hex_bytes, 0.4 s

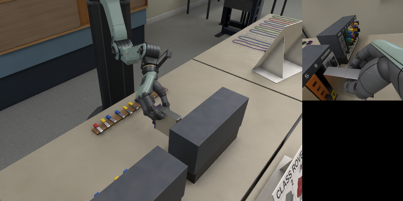R 44 595 711, 54 68 -50, -68 0 -73, 21, tips 19 36 148, 30 76 150, 8 76 149, -14 51 68. Base. Camera 754, 0 60 80, 100 0 0

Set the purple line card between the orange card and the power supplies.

8757FF8817EC80280EF16800800800800800800800800800800800800800800800
